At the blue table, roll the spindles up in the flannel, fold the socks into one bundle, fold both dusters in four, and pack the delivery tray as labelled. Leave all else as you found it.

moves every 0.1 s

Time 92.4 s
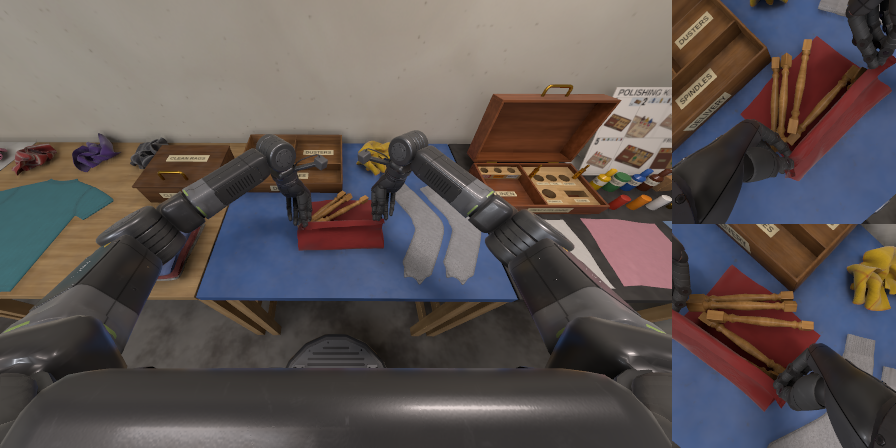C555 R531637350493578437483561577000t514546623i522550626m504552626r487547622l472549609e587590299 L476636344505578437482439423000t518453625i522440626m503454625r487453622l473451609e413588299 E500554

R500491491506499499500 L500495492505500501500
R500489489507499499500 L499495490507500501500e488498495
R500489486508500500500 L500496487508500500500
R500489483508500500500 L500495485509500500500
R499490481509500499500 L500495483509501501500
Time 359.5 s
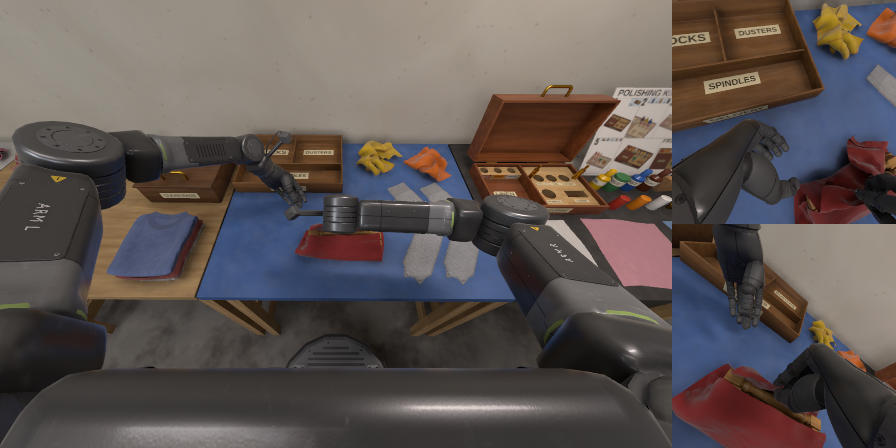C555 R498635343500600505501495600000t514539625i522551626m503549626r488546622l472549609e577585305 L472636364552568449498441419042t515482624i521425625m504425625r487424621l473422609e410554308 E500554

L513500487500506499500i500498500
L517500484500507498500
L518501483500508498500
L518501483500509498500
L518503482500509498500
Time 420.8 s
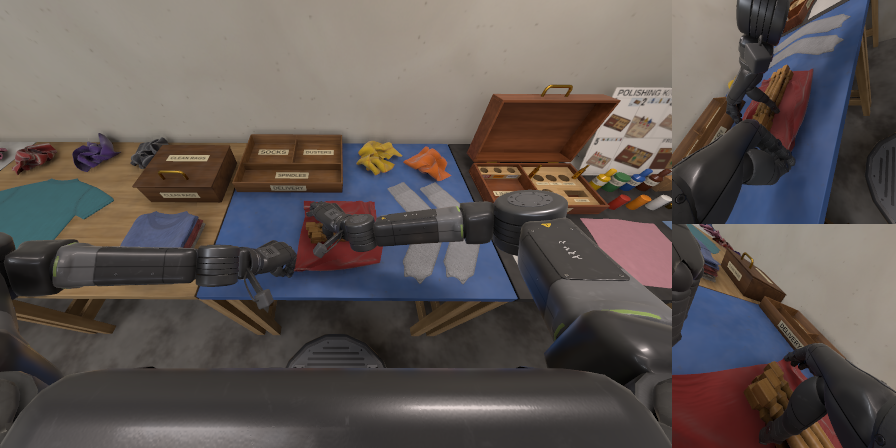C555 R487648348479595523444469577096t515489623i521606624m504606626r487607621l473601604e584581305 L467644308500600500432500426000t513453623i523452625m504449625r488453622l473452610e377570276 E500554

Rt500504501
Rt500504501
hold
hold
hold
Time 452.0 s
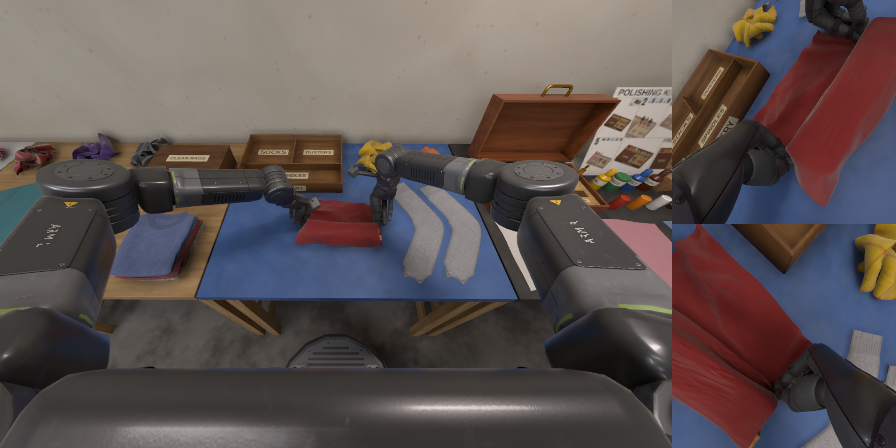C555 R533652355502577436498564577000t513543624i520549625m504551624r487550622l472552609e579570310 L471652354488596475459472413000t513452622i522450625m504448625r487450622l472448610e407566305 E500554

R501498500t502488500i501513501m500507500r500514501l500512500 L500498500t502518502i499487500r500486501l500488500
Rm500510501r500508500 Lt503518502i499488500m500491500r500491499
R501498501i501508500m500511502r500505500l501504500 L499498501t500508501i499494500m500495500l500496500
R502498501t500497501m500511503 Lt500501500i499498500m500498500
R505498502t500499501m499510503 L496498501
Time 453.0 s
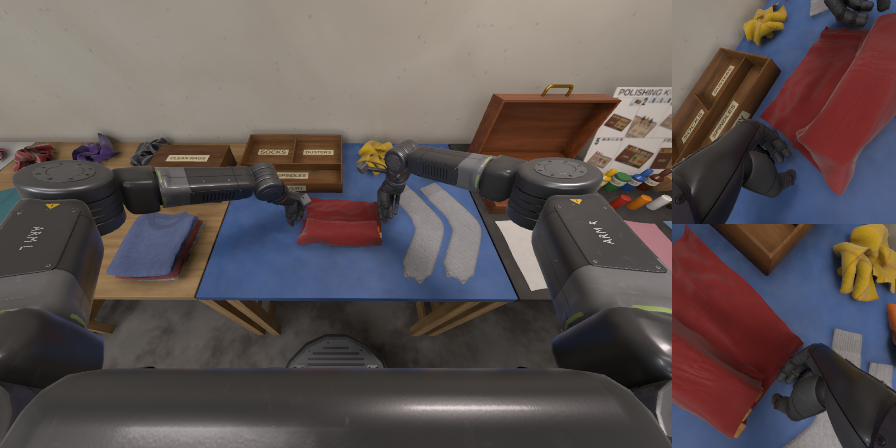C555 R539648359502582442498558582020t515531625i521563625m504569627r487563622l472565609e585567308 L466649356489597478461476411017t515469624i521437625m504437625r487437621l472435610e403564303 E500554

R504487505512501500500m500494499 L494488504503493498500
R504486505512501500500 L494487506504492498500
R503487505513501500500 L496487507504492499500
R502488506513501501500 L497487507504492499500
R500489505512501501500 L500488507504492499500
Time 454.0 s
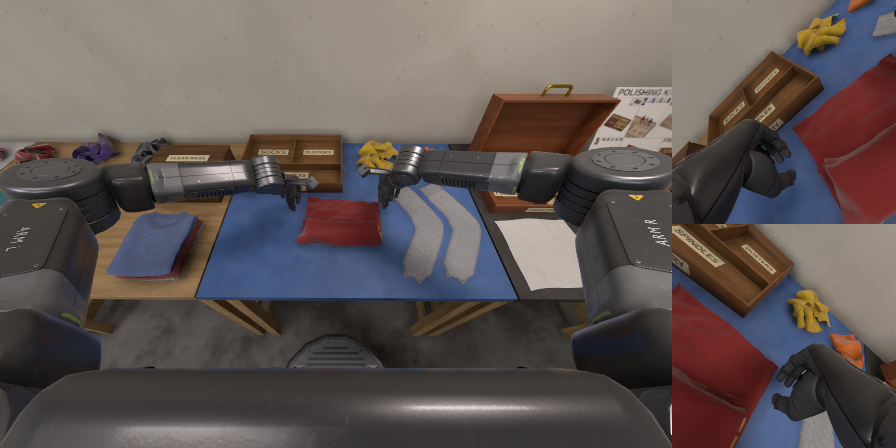C555 R538639366500599483500517599017t515531625i521563625m504563625r487563622l472565609e597560304 L466639365499600493488492401017t515469624i521437625m504437625r487437621l472435610e401563302 E500554

R487494503513500500500 L514493507506491500500e514500508
R486494503512500500500 L514494507506492499500
R491497501508501500500 L509496504
hold
L500498499501500500500
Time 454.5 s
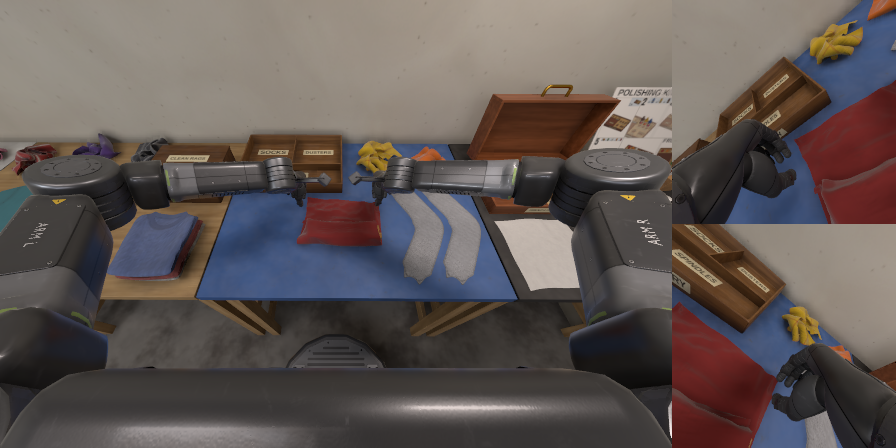C555 R533637369500600500501500600017t515531625i521563625m504563625r487563622l472565609e596560305 L472637368500600500499500400017t515469624i521437625m504437625r487437621l472435610e406564305 E500554

hold
hold
hold
hold
R504499501499499500500t500496500i500503500m500503500r500504500l500504500 L501501503504496501500t500502500i500498500m500498500r500498500l500498500
R507499503498498500500 L502502507508493501500
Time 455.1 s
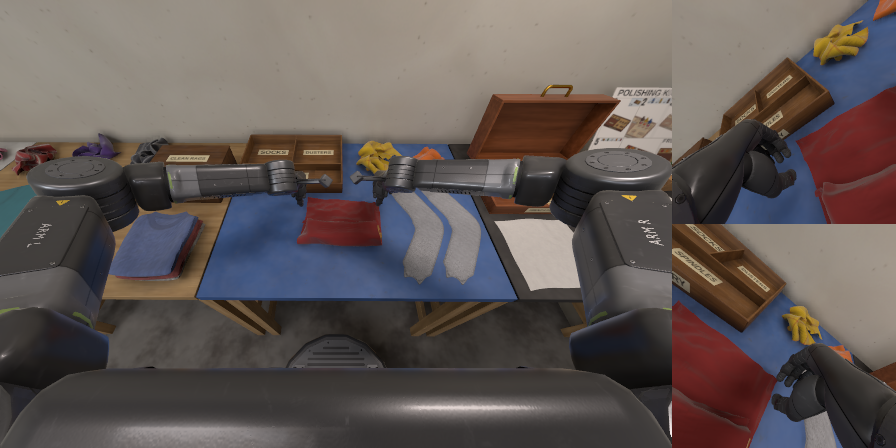C555 R534637369500600499500501600020t515529625i521564625m504564625r487565622l472567609e596560305 L472638369499600504502504400019t515470624i521436625m504436625r487436621l472434610e406564305 E500554

R509499503497498500500t500497500i500503500 L504503508510492501500
R508500503497498500500 L503503508511491502500
R508501503497498500500 L503504508511491502500
R506501503497498500500 L503504508510492501500
R506501504497498499500 L502504507510492501500
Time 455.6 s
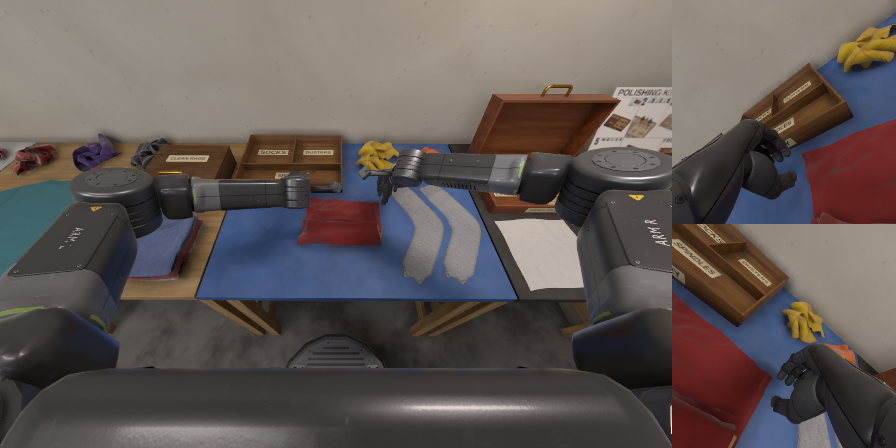C555 R538638371500600493497507600024t515527625i521566625m504566626r487567622l472569609e597559304 L473640375494597522517523404021t515471624i521435625m504435625r487435621l472433610e412571306 E500554

R504501504498497500500 L502505506510491502500e517510504
R504501503498498500500 L502506506510491502500
R504502503497498500500 L503505507511492502500
R503503504496499500500 L502507507511492503500
R502505505496499499500 L502508506510492504500
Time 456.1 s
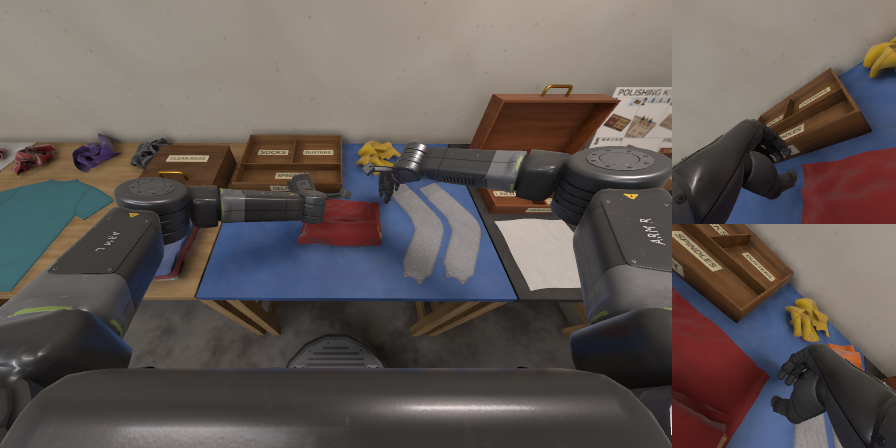C555 R540640374501599487493513599024t515527625i521566625m504566626r487567622l472569609e596560305 L474643379485591539530541414021t515471624i521435625m504435625r487435621l472433610e421577308 E500554

R501506505496499499500 L503509506510492504500
R501506505495499500500 L503508506510492504500
R501505504495499500500 L502508504510493504500
R500504503496500499500 L502508503510493504500
R499502502498500499500 L501506501
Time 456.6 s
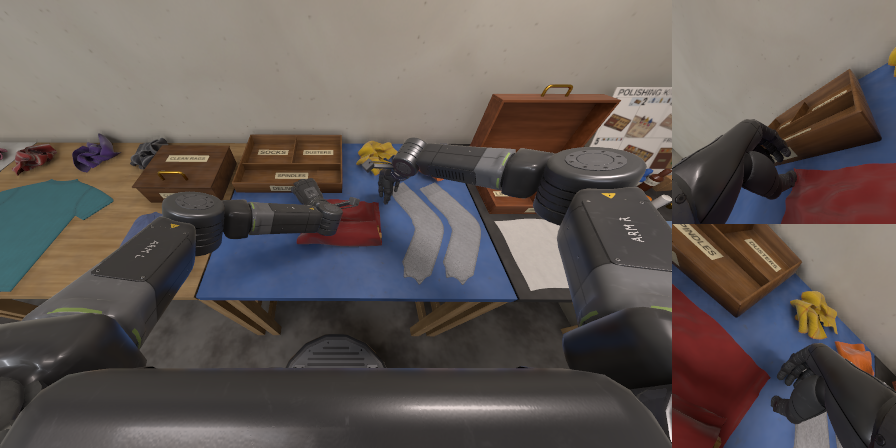C555 R540643376502598479492521597024t515527625i521566625m504566626r487567622l472569609e591562307 L475648383473582551537558427021t515471624i521435625m504435625r487435621l472433610e434586307 E500554

R499501501 L500505500502498501500
R499501500 L499504500
L500504499
R498500499 L499503500
L499503500
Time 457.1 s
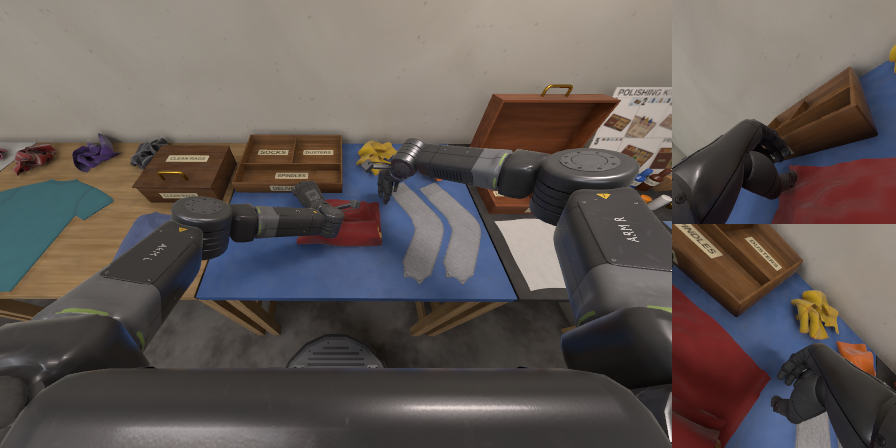C555 R540644376502598479492521597024t515527625i521566625m504566626r487567622l472569609e590562307 L475650383472581551538558428021t515471624i521435625m504435625r487435621l472433610e437588306 E500554

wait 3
L499499499
R499499500
R498498500 L498499499t500501501
R498498499 Lt500502501e501497502
Re499497501
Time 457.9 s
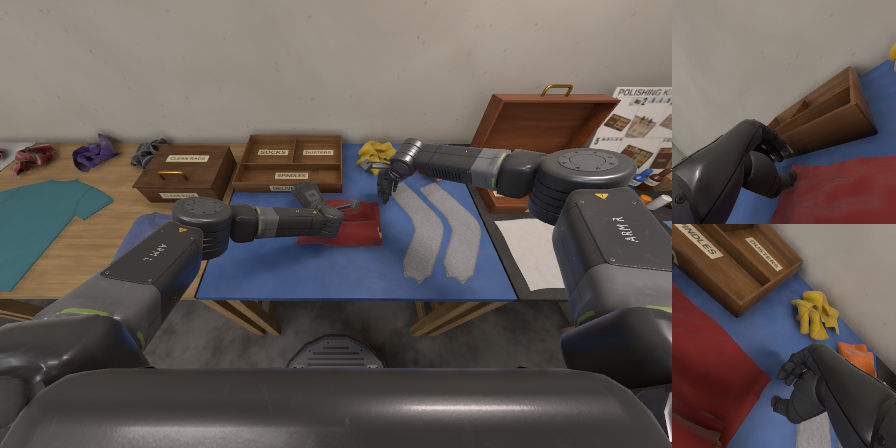C555 R540644377502598479492521597024t515527625i521566625m504566626r487567622l472569609e590562307 L475651383472581551538558428020t516470624i521435625m504435625r487435621l472433610e437588307 E500554

L499499499t499502500
L499499499t499502500
hold
hold
L499500498499500499500t499502500
L499500497497501498500
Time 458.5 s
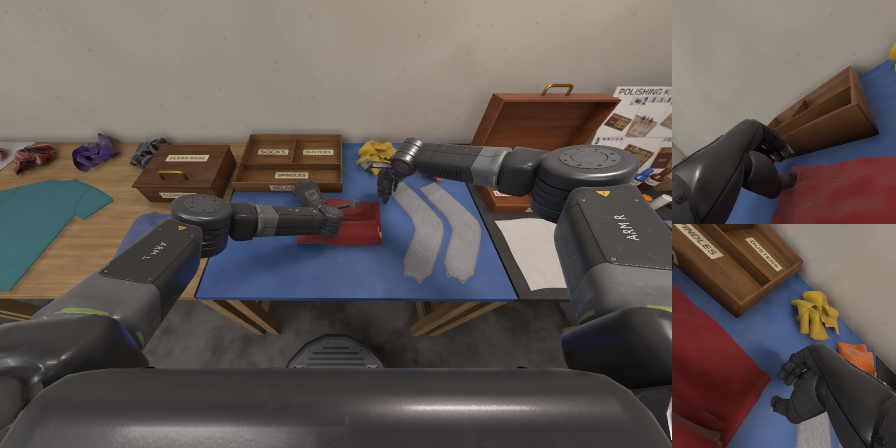C555 R540644376502598479492521597024t515527625i521566625m504566626r487567622l472569609e590561308 L475650383473582551538558428021t515470624i521435625m504435625r487435621l472433610e436587307 E500554

L499500496496501498500
L499499496496500498500t499503501
L499500496497500497500
L499500496496500497500
L498500496494500497500t500504501
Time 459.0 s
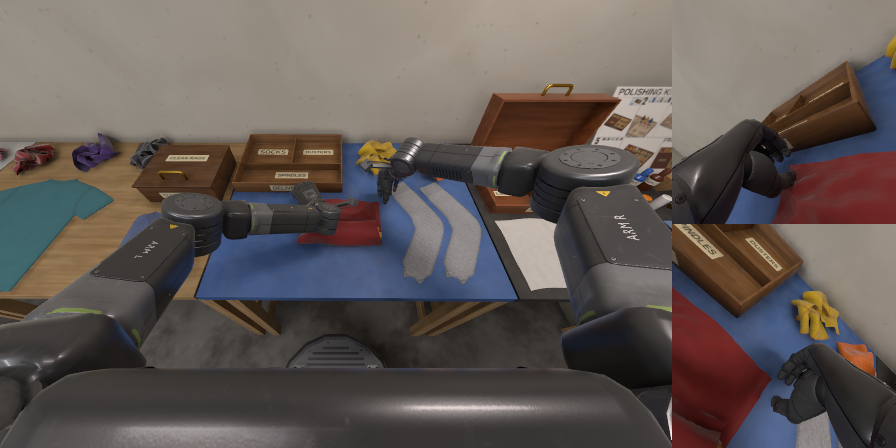C555 R540644376502598479492521597024t515527625i521566625m504566626r487567622l472569609e590561308 L474651381477586545540551424019t515469624i521435625m504435625r487435621l472433610e433586307 E500554

L498500496493500496500
R499499499 L498500496492500496500t499505501
L498500496491500496500t499506501
L499501496491500496500
L499501497492500495500
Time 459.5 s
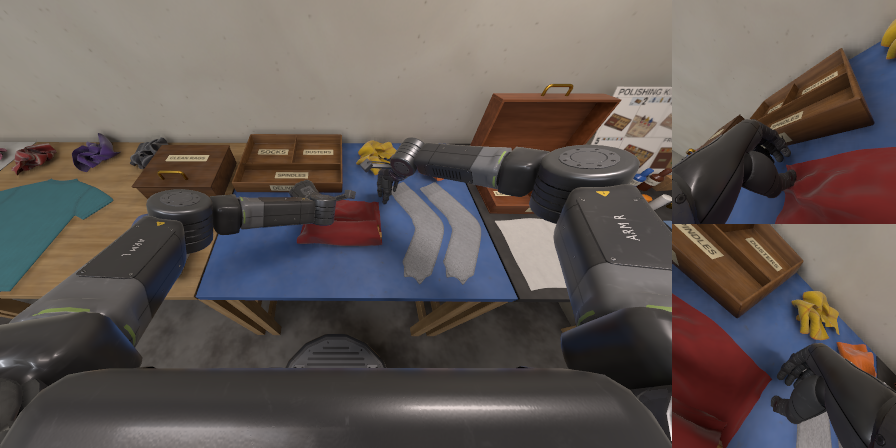C555 R540644376502598479492521597024t515527625i521566625m504566626r487567622l472569609e590561308 L474651379483593532543536417020t515470624i521435625m504435625r487435621l472433610e429584307 E500554

L498500497492500496500t499506501
L498500497492500496500
L499501498493500496500t499506500
L499501498493500496500
L498500498493500496500t500505500
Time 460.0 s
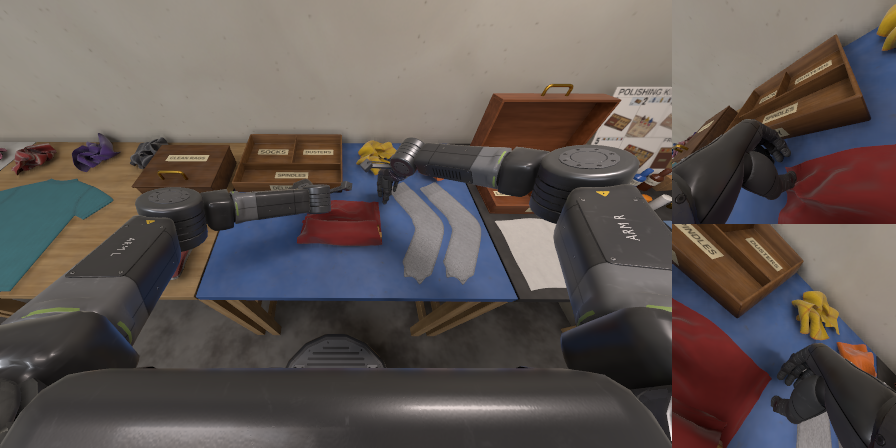C555 R540644376502598479492521597024t515527625i521566625m504566626r487567622l472569609e590561308 L474652378491598518545520413022t514472624i521435625m504435625r487435621l472433610e427582307 E500554

L498500499493500496500
L498500500493500497500
L499500499493500497500t500501501
L499500499
L499499499499500499500t500500501
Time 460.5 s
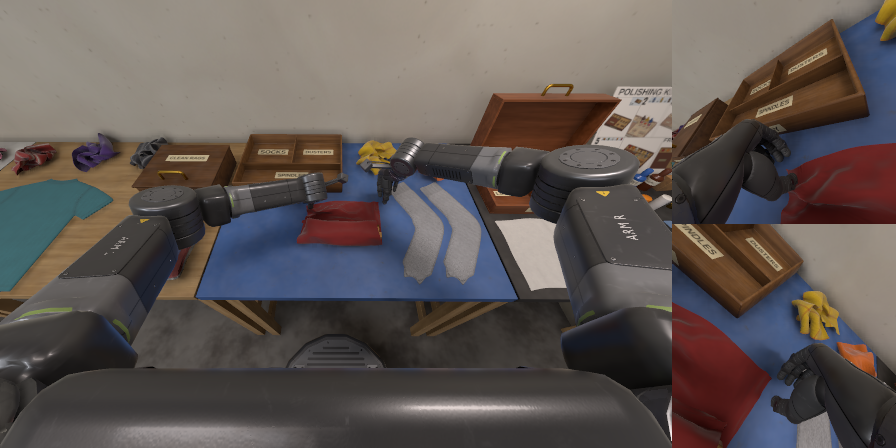C555 R540644376502598479492521597024t515527625i521566625m504566626r487567622l472569609e590561308 L474652377497600506546507412025t515475625i521435625m504435625r487435621l472433610e425581307 E500554

Lt500499500
Lt500498500
L500500499500501500500
R497501500499501500500 L500499500500506500500t500498500
R495502501498501500500 L501499500500511500500t501498500
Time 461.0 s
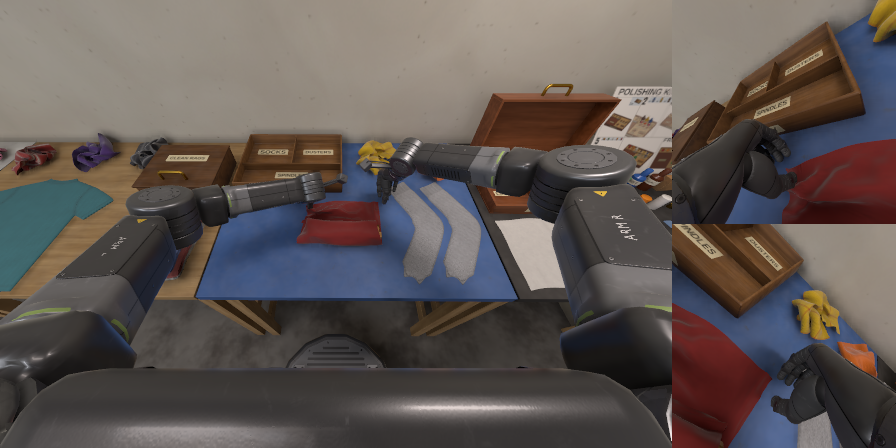C555 R539644377502598478493522597024t515527625i521566625m504566626r487567622l472569609e589562308 L474652377497600506541507409023t515472625i521435625m504435625r487435621l472433610e424581307 E500554

R493503501498501500500 L501499500501513500500
R493504501498502500500 L502499500501513500500
R494504501498502500500 L502499500500514500500t500499499
R496504501498502500500 L502499500500514500500e492494499
R496503500498502500500 L502499499500513500500
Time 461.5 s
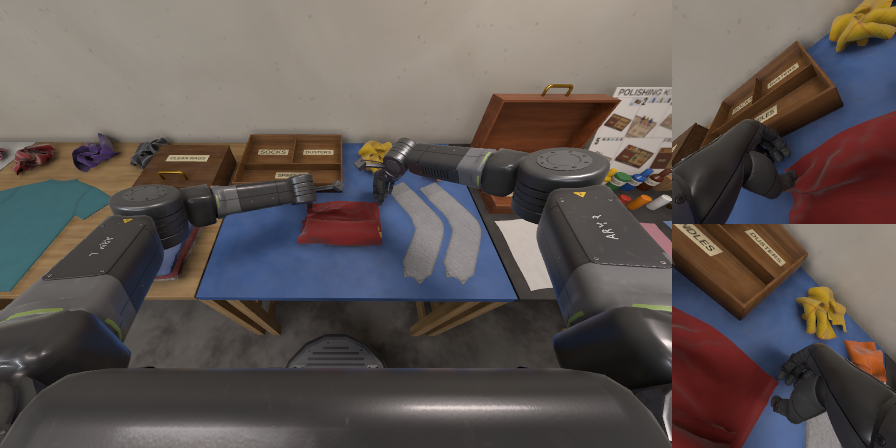C555 R536647378501597474496526596024t515527625i521566625m504566626r487567622l472569609e584564309 L476652378499600507517507402021t515471624i521435625m504435625r487435621l472433610e419580306 E500554

R497503500498502500500 L501499499500513500500
R497504499498502500500 L501499499500513500500
R497504499 L502498499500512500500
R497505499499501500500 L502499499500511500500
R498504499498502500500 L502499499500511499500
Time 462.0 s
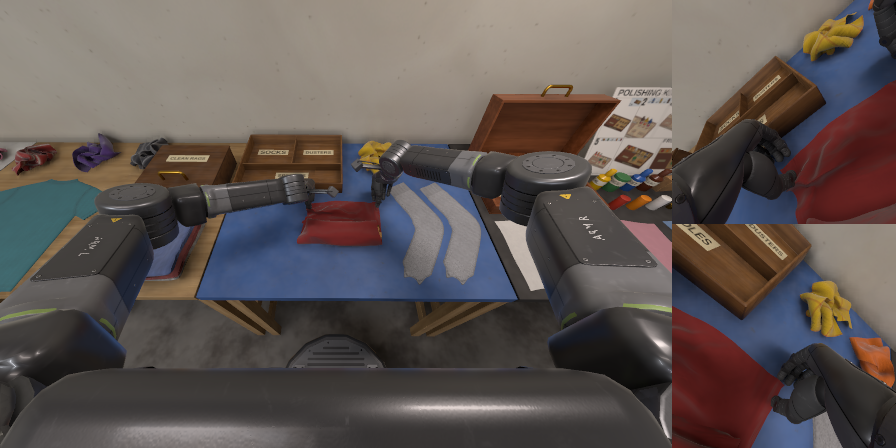C555 R535650378500596471498529596024t515527625i521566625m504566626r487567622l472569609e581566310 L477653378500600507496507400021t515471624i521435625m504435625r487435621l472433610e416578305 E500554

R498504498 L502499499500512499500
R499504498499501500500 L501499499501511500500e496494501
R500502498499501500500 L500499499501506500500
L501499499500502500500
R500499499 Lt500501501
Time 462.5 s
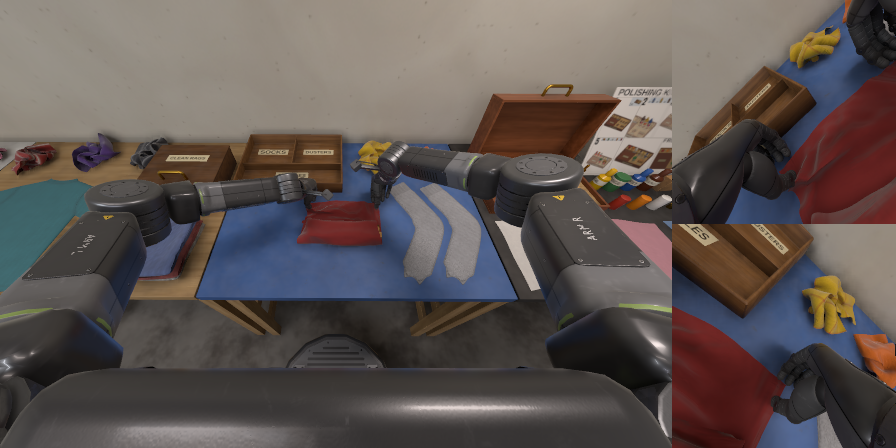C555 R535651377500595469500531595024t515527625i521566625m504566626r487567622l472569609e580567310 L477652378501600507482507402021t515471624i521435625m504435625r487435621l472433610e414576305 E500554

hold
hold
hold
R500499497t500506500i500495500m500494500r500495500l500495500 Lt500501500
R500499495
R500500494t500506500i500495500m500494500r500495500l500495500
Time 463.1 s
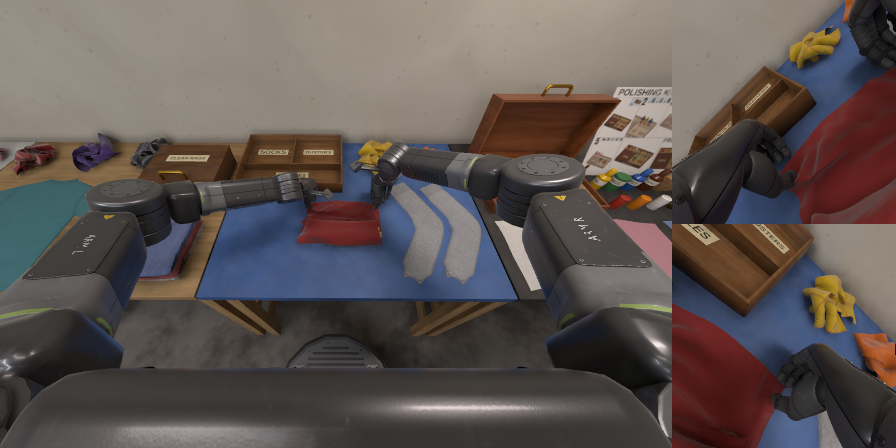C555 R534652376500595469500531595014t515532625i521562625m504561626r487563622l472565609e580567310 L477652378501600507482507402021t515471624i521435625m504435625r487435621l472433610e414576305 E500554

R500500495t500505500i500495500m501494500r500495500l500494500
R500500495t500505500i500495500m500494500r500495500l500495500
R500500496501500500500t500505500i500495500m500494500r500495500l500494500 Lt500502500
R500499497t500505500i500495500m500494500r500495500l500494500
R500499497t500505500i500495500m500494500r500495500l500494500
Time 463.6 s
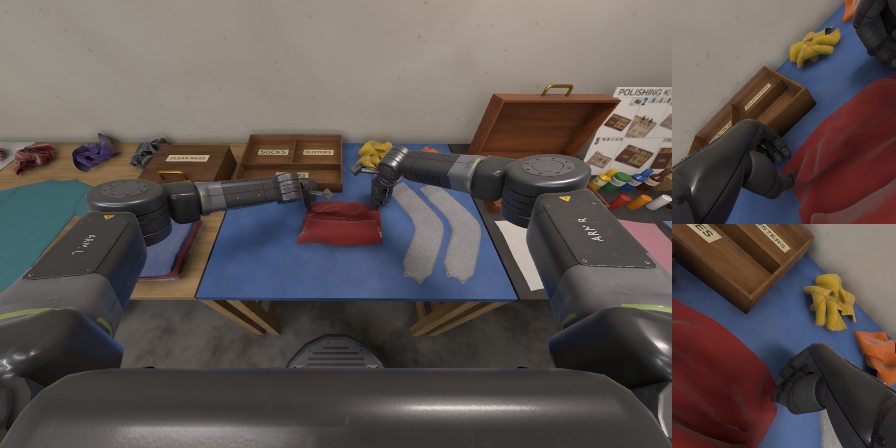C555 R535652375500595470501530595000t515539625i521555626m504552626r487555622l472556609e582567310 L477652378501600507482507402021t515471624i521435625m504435625r487435621l472433610e414576305 E500554

Rt500505500i500494500m500494500r500495500l501494500
R500500498t500506499i500494499m500495499r500494500l501494500
Rt500506499i500494498r500494500
Rt500505499i499497499
Rt501508497i499495498m501497498
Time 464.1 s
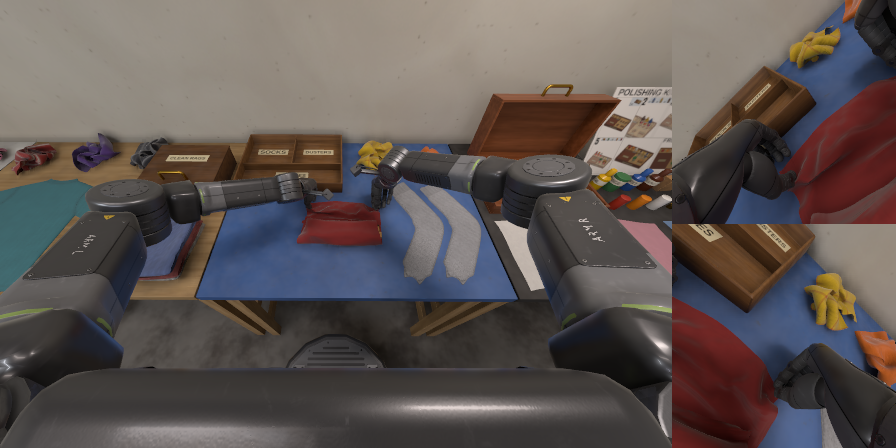C555 R535653374500595470501530595000t515542625i521552626m504548626r487547622l473549610e582567310 L477652378501600507482507402021t515471624i521435625m504435625r487435621l472433610e414576305 E500554

Rt502514494i499491497m501495498
Rt502521491i499487495m501493497
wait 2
Rm500494496
Ri497488495
hold
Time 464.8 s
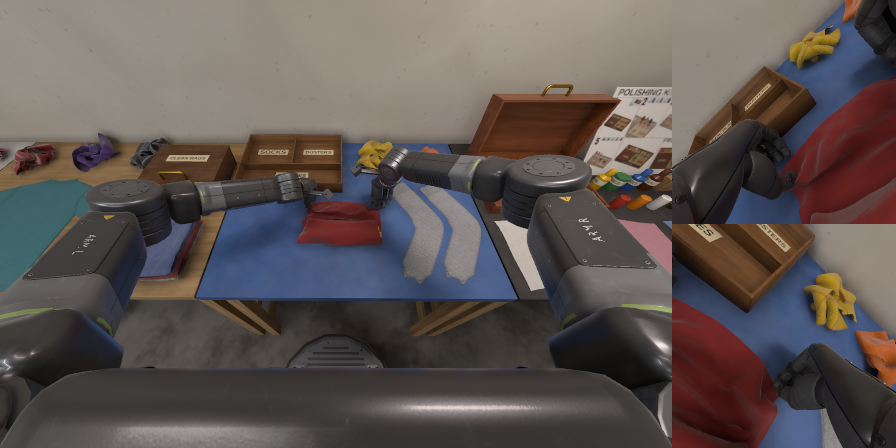C555 R535653374500595470501530595000t514545624i522551626m503546625r487547622l473549610e582567310 L477652378501600507482507402021t515471624i521435625m504435625r487435621l472433610e414576305 E500554

Lt500501501
hold
hold
hold
hold
hold
Lt501502500
hold
hold
L500499499
Lt500502500
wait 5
Lt500500501
hold
hold
Lt500500499
Lt500500499
hold
hold
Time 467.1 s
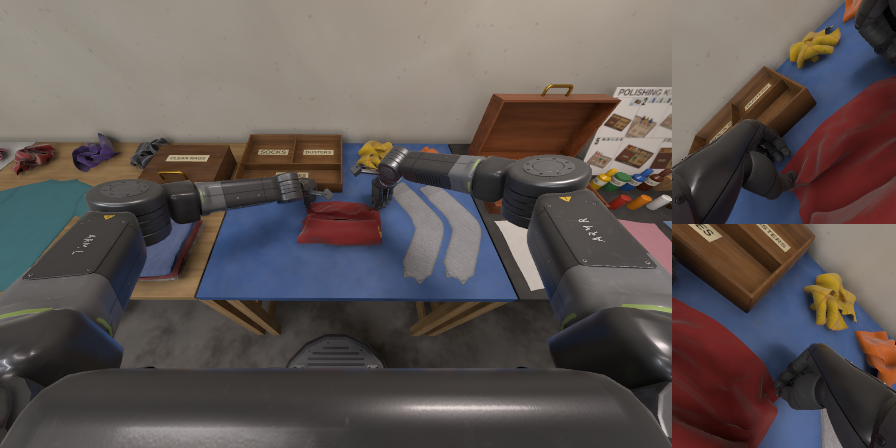C555 R535653374500595470501530595000t514545624i521551626m503546625r487547622l473549609e582567310 L477652378501600507482507402022t515472624i521435625m504435625r487435621l472433610e414576305 E500554

hold
Lt499499500
hold
R500498499
R500496498501500500500
R500493497502500500500
R500492497503500500500 Lt501500500
R500491497503500500500
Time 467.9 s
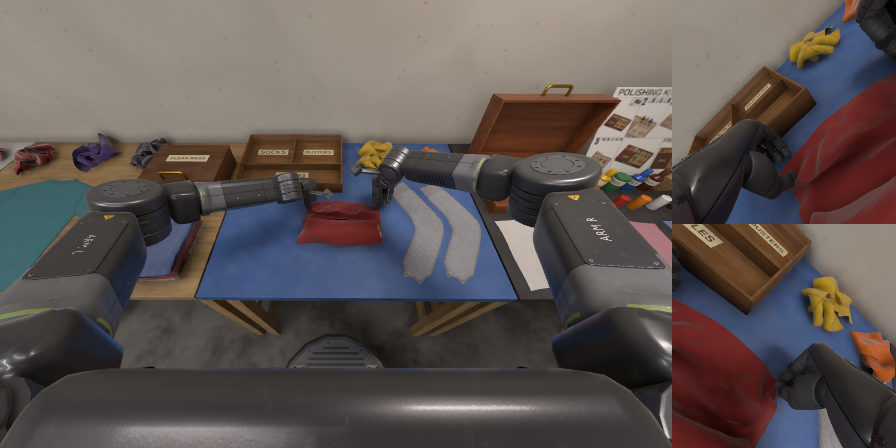C555 R535651374500596472501528596000t514545624i521551626m503546625r487547622l473549610e584566309 L477652378501600507482507402021t515471624i521435625m504435625r487435621l472433610e414576305 E500554

R500491496503500500500e504491500
R500492496503500499500e503491500
R500492496504500500500
R500491495504500500500
R500490495505500500500
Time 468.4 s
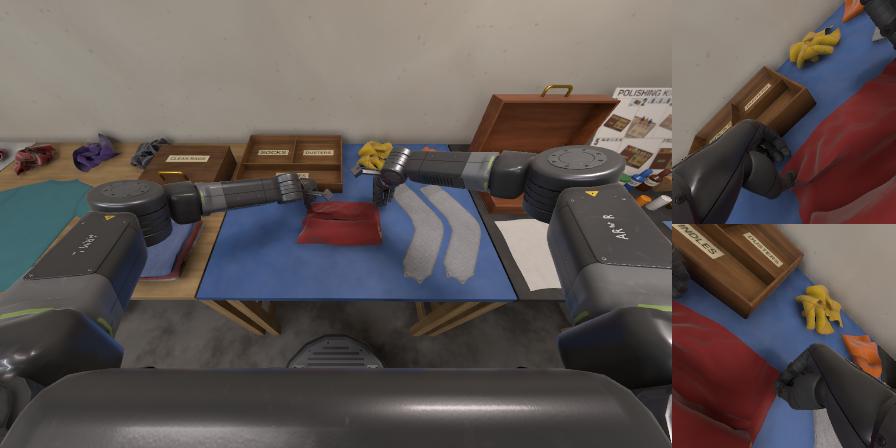C555 R534646372500598479501521598000t514545624i521551626m503546625r487547622l473549609e588562308 L477653378501600507482507402021t515471624i521435625m504435625r487435621l472433610e414576305 E500554

R500491495505500500500t501498500i500499499m501504500r500504500l500504500
R499491494505500500500t501497500
R499491494505500500500t501498500i501499500
R500491494504500500500t501504499i500497499m501500500 Lt499500500
R500492494504500500500m500499500
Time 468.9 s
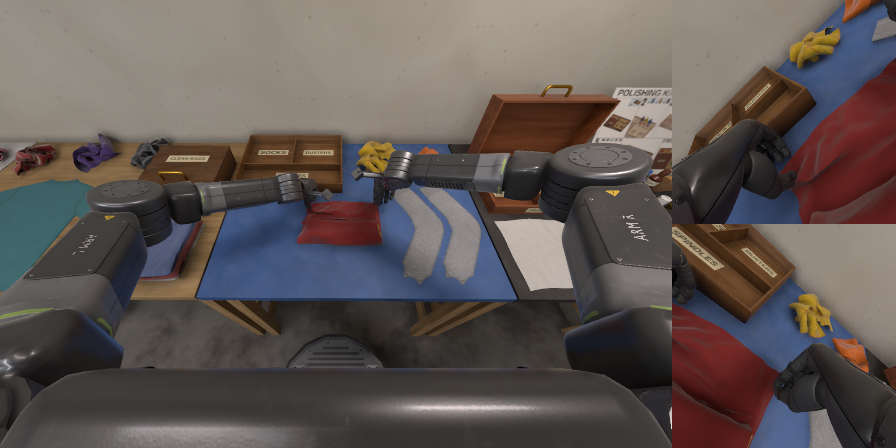C555 R534643370500599487501513599000t514542624i522552626m504550625r487551622l473553609e592560307 L477653378501600507482507402021t515471624i521435625m504435625r487435621l472433610e414576305 E500554

R500492494505500500500
R500492493505500500500i500497499
R500492493504500500500
R500493494504500500500
R499495496t500503499
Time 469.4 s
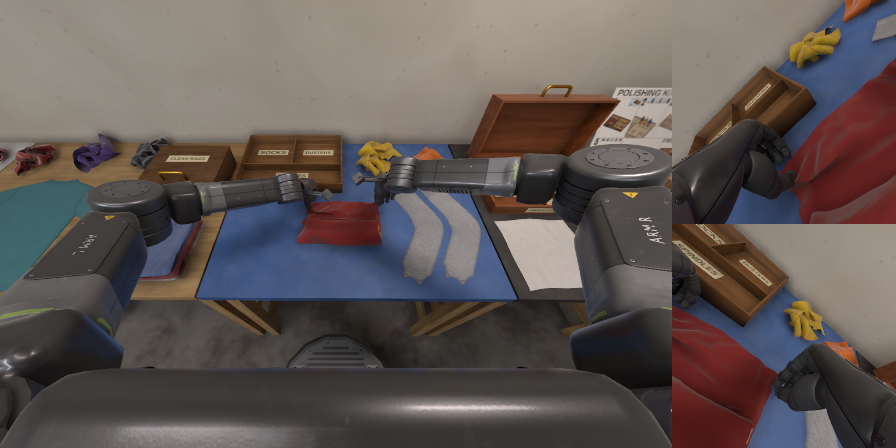C555 R534639368500600496501504600000t514543624i522552626m504550625r487551622l473553610e596559305 L477653378501600507482507402021t515471624i521435625m504435625r487435621l472433610e414576305 E500554

hold
hold
R500499499
hold
Lt501500500
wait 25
Rt501503499
hold
hold
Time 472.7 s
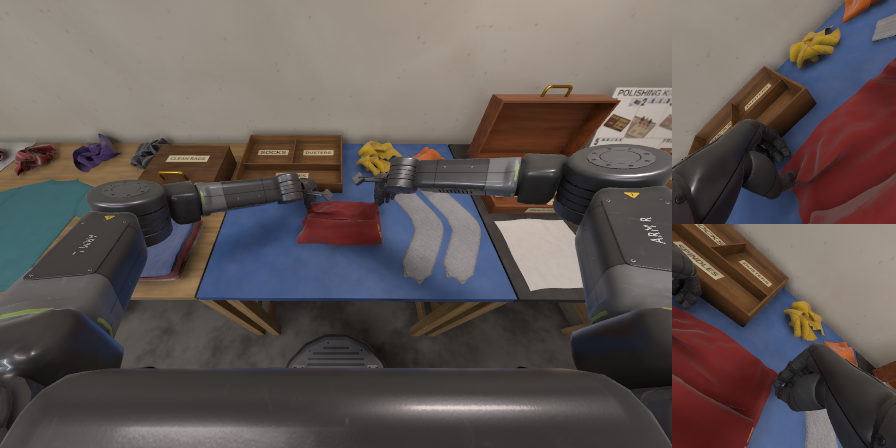C555 R534639367500600496501504600000t514543624i522552626m504550625r487551622l473553610e596559305 L477653378501600507482507402021t515471624i521435625m504435625r487435621l472433610e414576305 E500554

R502499500501499500500t500500499i499500500m500502500r500503500l499503500 L499499499500497500500
R504500501501497500500t500492500i500507500m500510501r500507500l500505500 L498499499499493500500
R505501501500495500500t500487500i500511500m499516502r501509500l500508500 L499499498499490500500
R505501503500495499500i500511500m500510500r501507499l500510500 L499499499499489500500
R505501504500495499500m500506499r500508500l500509500e501495500 L499499499499490500500
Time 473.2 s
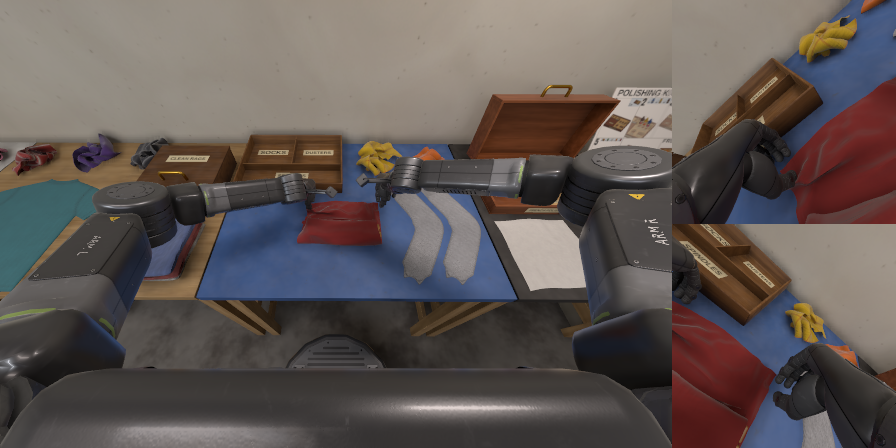C555 R536640368501600496495504600015t514532624i522561626m503563627r488559622l472561609e598559304 L477653378500600506495506400021t515471624i521435625m504435625r487435621l472433610e415578306 E500554

R504501504500495500500i499503500 L498499499498490500500
R504502505500495500500t501499500 L497499498498490500500
R504503506500494500500 L497499498497489500500
R505505507500493500500 L497500498497488499500
R504505507500493500500 L498500499497489499500
